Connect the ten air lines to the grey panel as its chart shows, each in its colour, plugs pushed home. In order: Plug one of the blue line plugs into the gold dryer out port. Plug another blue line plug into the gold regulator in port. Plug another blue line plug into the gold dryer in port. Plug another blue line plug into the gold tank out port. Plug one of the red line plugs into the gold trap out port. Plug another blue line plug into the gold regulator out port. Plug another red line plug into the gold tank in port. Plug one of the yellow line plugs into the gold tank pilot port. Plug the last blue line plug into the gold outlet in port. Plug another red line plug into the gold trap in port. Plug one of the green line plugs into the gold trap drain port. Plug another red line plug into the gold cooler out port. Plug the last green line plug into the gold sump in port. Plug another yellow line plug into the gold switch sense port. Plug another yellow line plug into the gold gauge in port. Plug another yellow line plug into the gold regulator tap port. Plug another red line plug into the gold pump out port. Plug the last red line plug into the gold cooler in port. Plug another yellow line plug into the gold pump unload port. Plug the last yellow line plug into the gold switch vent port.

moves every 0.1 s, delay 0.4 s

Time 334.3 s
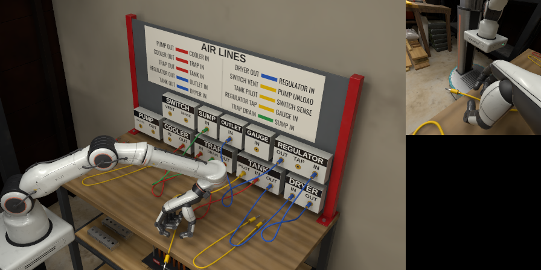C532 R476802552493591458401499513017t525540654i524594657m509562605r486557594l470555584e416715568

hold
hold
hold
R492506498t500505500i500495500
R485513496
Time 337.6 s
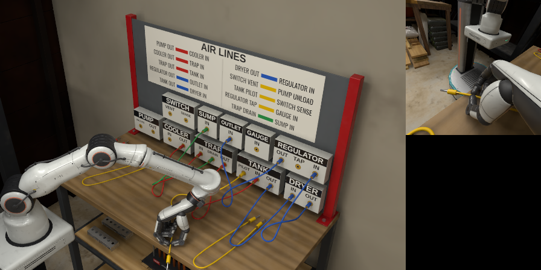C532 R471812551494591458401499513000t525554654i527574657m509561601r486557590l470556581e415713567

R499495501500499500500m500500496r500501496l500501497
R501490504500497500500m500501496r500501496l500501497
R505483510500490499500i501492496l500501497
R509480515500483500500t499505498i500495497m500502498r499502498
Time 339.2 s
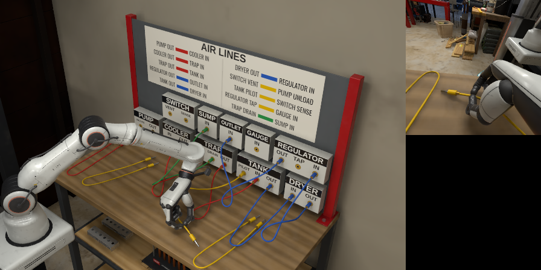C532 R483807571524591466418499442000t525554655i527574657m509564589r485561580l469559572e405704584

Rt499504498i500495497
Rm500500501
Rl500500501
Ri501496498r500500501
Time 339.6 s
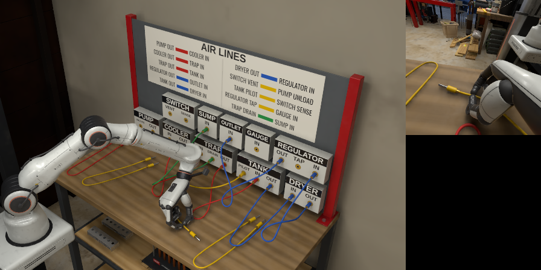C532 R482812576525591466421499439000t526554655i527574657m509564589r485561580l469559572e406706587

Rt499499499i500502499m500500503r500499502l501499502
Rt498488500i498515499m500498509r500497509l501497507
Rt498482500i498517499m499498513r500498507l501497509
R499498501t499483501i498518500l501498505
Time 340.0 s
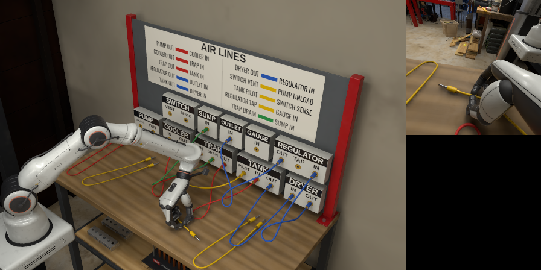C532 R482812576525591467421500439000t525554655i526575657m509564589r485561580l469559572e405706587

R501494502i499512500m499500507r500500503l501500502
R505489505t500497500r500500503l501500503
R511482509m500500502l500500502
R515475512r500500503l500500503
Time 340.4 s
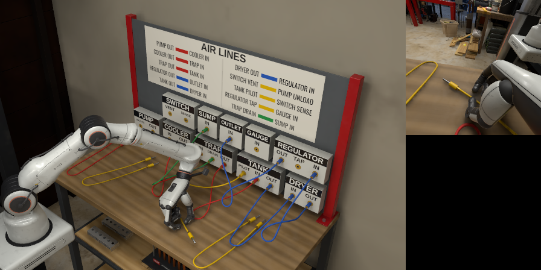C532 R482812576525591467421500439010t524544655i525587656m509562598r485558587l469556579e405706587

R517471513
R517472513r500499502
R510482508r500499502
R503494502l501499500
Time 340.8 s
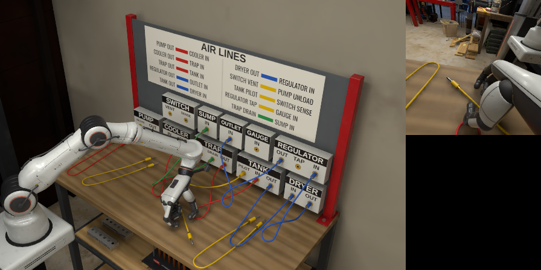C532 R485807579525591467421500439025t523534655i524599656m508562605r486558591l469556583e406707587

hold
hold
hold
hold
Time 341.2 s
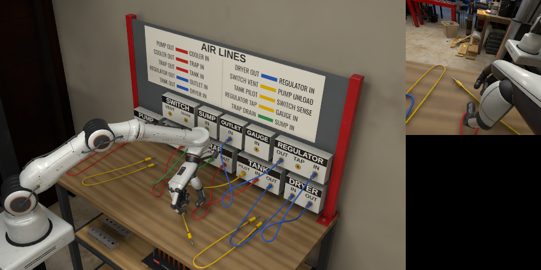C532 R491797584525591467421500439025t523534655i524599656m508562605r486557593l469556585e408711589

R499493496499502499500t501502500i500499500
R500488492498505498500t501505499i500496499m500500498r500501498l500501498
R501489484498509497500t501502499i500499499m501500500r500500499l500501500
R501495478496512497500t500504499i500496499m500500498r500500498l500500498
R501501474495514498500t500498500i500500501m500500501r500500501l501500501
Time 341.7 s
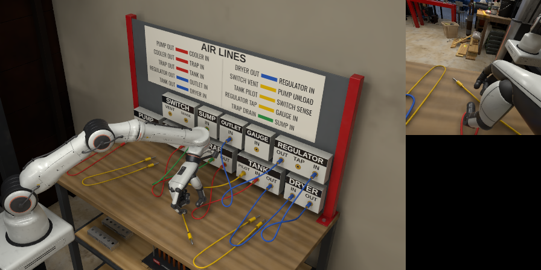C532 R492797584525591467421500439025t523534655i524599656m508562605r486557594l470555585e408711589

R501505474495514498500
R502510476496514498500m500500502
R502515478496513498500i500501500
R501519485496510499500
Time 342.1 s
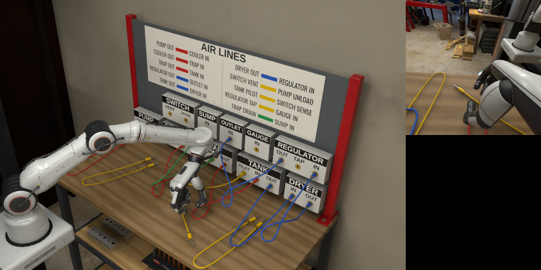C532 R492793577524589461414501449020t524538654i524597655m509562604r486557593l469556584e410712587

R500518493497505500500
R499511498
hold
R499499500500500499500
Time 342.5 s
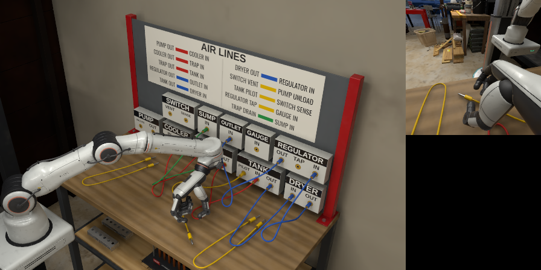C532 R493796568518586452406500466022t524536654i524597657m509562605r486557594l470556584e416722583

R499499500
hold
R498499499t500504500i500497500
R494503496500501500500t500506500i500495500
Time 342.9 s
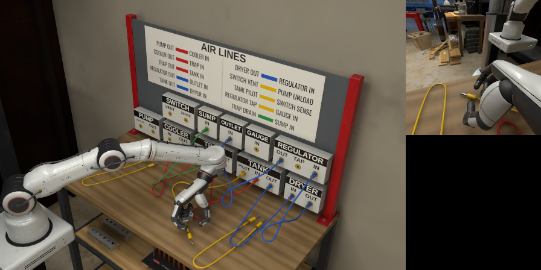C532 R493802564514584448404499473023t524536654i524597656m509562606r486557594l470556584e418728582

R490508493500502500500
R491511493i500495500
R494511496501502500500i500497500
R496512498t500501500
